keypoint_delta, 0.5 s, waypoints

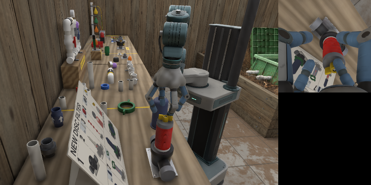R 112 347 611, 0 100 0, 18 0 -98, 64, tips 0 -43 158, 43 0 157, 0 39 157, -44 0 157. Base. Camera 558, 2 43 90, 100 -4 0

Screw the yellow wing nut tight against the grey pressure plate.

R482501466486500503515501498t500500500i500500500m500506501r500500500 B500500501
